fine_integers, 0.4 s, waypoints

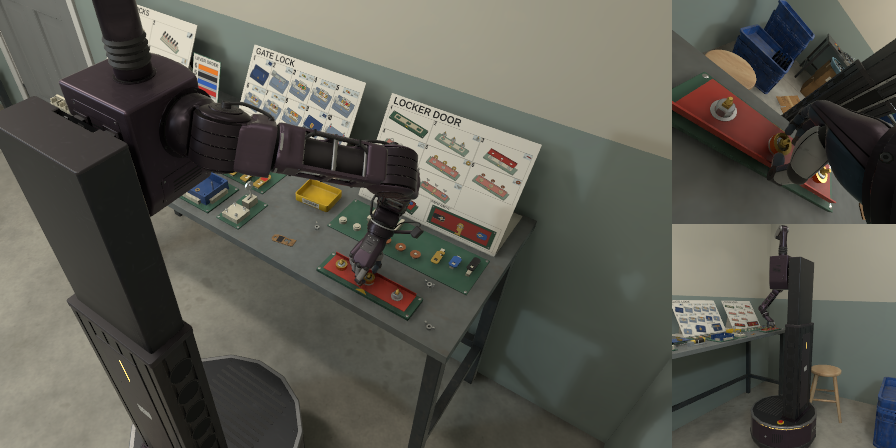R 331 -302 826, 0 1 -100, -100 8 0, 18, tips 14 18 90, 14 61 92, 5 36 62, -8 34 55, -18 33 50. Base. Camera -409 -734 1803, 59 42 -68, 58 -81 0
33055,-30190,82562,-21211,23081,32,1787,1351,1818,9016,1380,6082,9191,540,3647,6221,-796,3361,5501,-1803,3250,5026,0,0,0

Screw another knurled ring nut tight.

32892,-30269,82369,-28816,12493,54,1790,1299,1782,9062,1358,6040,9185,541,3648,6232,-800,3363,5505,-1790,3294,5012,1,-2,0
